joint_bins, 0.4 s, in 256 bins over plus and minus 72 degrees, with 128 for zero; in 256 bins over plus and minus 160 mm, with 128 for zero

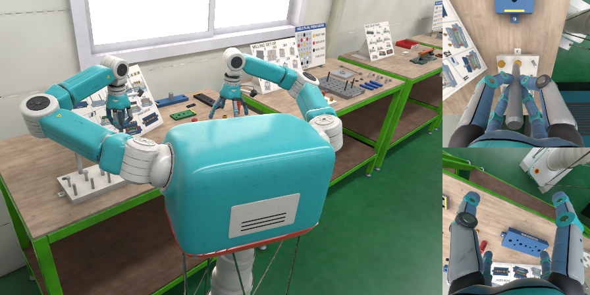R joints 88 41 -52 105 99 -109 -7, 404 -110 227, 0 0 -100, 0 100 0, 126, tips 0 -73 123, 72 0 123, 0 72 123, -72 0 123. L joints 81 68 -57 103 -81 101 -61, 453 289 201, 0 0 -100, -42 -91 0, 8, tips 0 12 123, 13 0 123, 0 -10 122, -9 0 122. Torso joints 431. Base. Camera -668 366 801, 78 -33 -53, -35 -93 7

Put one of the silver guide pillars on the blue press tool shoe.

128 128 128 128 128 128 128 255 128 128 128 128 128 128 128 128 128 128 128 128 132 102 121 114 118 124 137 0 128 128 128 128 128 128 129 128 128 128 129 128 128 128 128 128
